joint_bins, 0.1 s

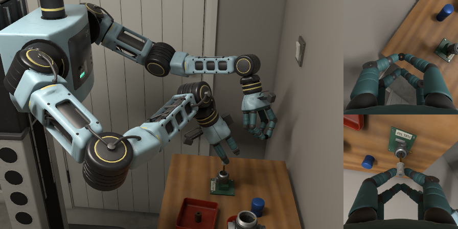R joints 57 40 -67 108 45 -78 -43, 543 -111 118, 47 12 -87, -26 97 0, 10, tips 19 -13 130, 19 13 130, -19 6 127, -19 -5 127. L joints 58 1 -34 50 43 -78 58, 652 22 104, 25 -38 -89, -84 -54 0, 8, tips 19 13 130, 19 -11 129, -19 -5 130, -19 5 130. Torso joints 665. Base. Camera 441 -991 720, -6 88 -48, 100 7 0

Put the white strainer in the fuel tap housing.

127 128 127 127 127 130 128 0 128 128 128 128 128 128 128 128 128 128 128 128 128 128 128 128 128 128 128 0 128 128 128 128 128 128 128 128 128 128 128 128 128 128 128 128
